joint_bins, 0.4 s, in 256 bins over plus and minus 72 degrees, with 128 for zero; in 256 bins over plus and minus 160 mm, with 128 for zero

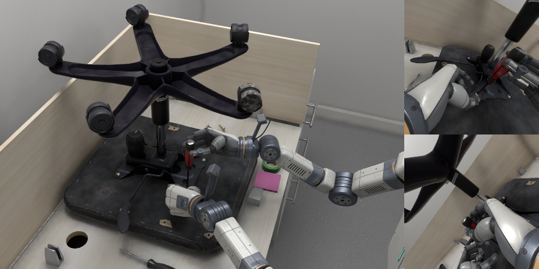R joints 34 13 -11 91 29 -32 82, 649 -100 223, 58 82 0, 82 -58 0, 17, tips 14 30 124, 20 62 125, 4 63 125, -12 63 121, -28 60 109. L joints 68 17 -67 63 59 -31 74, 646 -60 113, 14 -82 -56, -98 -17 1, 20, tips 15 -22 124, 16 -69 126, 6 -44 75, -10 -40 66, -21 -39 60. Torso joints 442. Camera 344 779 1033, 23 -74 -63, -95 -32 3

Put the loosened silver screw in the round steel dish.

128 128 128 128 128 128 128 5 128 128 128 128 128 128 128 128 128 128 128 128 128 128 128 132 121 124 128 108 111 143 18 128 125 127 128 132 127 128 128 126 128 127 128 128 127 128 128
